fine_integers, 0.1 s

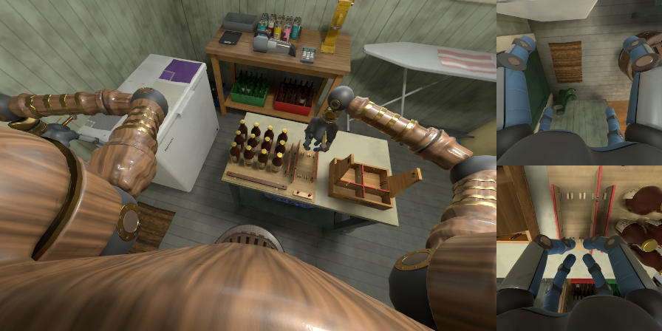R 625 -215 188, -2 0 -100, 75 66 -1, 28, tips 0 -24 179, 24 0 179, 0 24 179, -24 0 179. L 334 811 237, -1 0 -100, 61 -80 0, 195, tips 0 110 179, 110 0 179, 0 -110 179, -110 0 179. Base. Camera 100 13 879, 45 9 -89, 19 -98 0
62510,-21522,18812,-12919,-28491,139,2793,0,-2389,17861,2402,-21,17904,20,2364,17880,-2420,37,17876,33391,81085,23693,-29764,-10041,100,19540,0,10975,17884,10976,2,17884,4,-10975,17883,-10977,2,17883,0,0,0

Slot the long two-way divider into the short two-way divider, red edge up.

63466,-18432,14964,-13053,-28548,6,2812,0,-2327,17842,2433,5,17929,13,2354,17883,-2446,25,17813,33392,81099,23689,-29780,-10046,98,19540,0,10975,17884,10976,0,17884,4,-10977,17882,-10977,2,17883,1,10,1
